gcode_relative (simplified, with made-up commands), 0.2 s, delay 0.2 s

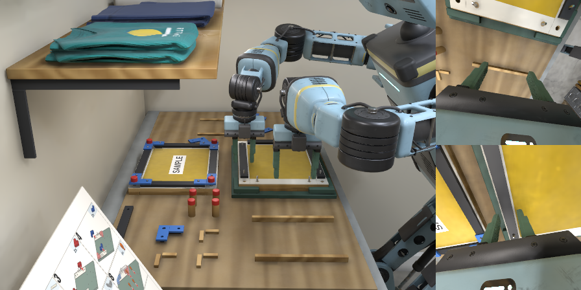R 539 -40 75, 0 0 -100, -100 0 0, 35. L 418 150 121, 0 0 -100, -100 0 0, 80. Base. Camera 576 1239 655, 3 -92 -39, -100 -3 -1

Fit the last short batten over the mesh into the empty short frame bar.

T1 G91 G1 X0.0 Y0.0 Z12.6
